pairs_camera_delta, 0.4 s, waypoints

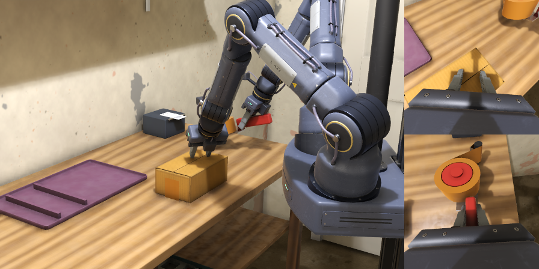R 146 -35 2030, -41 75 51, 55 -25 80, 22. L -5 54 1753, -20 56 81, 96 -7 29, 39. Base. Camera 691, 2 -95 -31

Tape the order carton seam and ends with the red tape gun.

R: position x=-10 y=-28 z=-6 rotation rx=-3.0 ry=+1.2 rz=-3.8 grip=-22 | L: position x=+0 y=+5 z=+0 rotation rx=-0.7 ry=-0.6 rz=-0.4 grip=+1 | base forward=+0 left=+0 turn_left=+0.0
